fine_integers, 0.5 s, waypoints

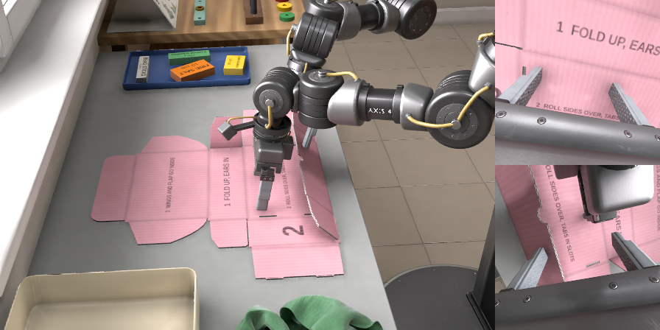R 459 -52 71, 34 21 -92, 94 -7 33, 97. L 515 41 16, 16 -1 -99, -8 -100 0, 100. Base. Camera 632 1035 775, -8 -81 -58, -99 11 -3
45900,-5158,7061,21516,20833,5986,9654,51506,4081,1603,31235,-1211,2467,9974,0,0,0

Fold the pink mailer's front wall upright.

47576,-5443,5154,21445,20792,6018,9612,51272,4268,283,31284,-1473,2259,10007,-8,0,2
